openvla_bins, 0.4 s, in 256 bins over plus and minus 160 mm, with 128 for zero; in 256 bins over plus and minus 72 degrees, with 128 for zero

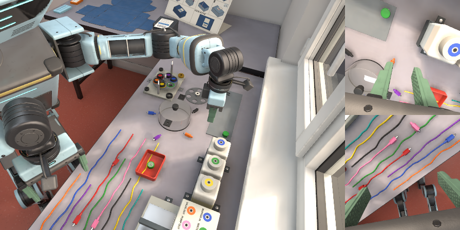R -268 157 563, -6 68 73, -74 46 -49, 110. L 131 -2 784, -6 68 73, -23 70 -67, 32. Base. Camera 732, 6 -68 -73

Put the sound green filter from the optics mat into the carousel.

128 128 128 128 128 128 255 185 112 155 127 129 130 73 128 128 128
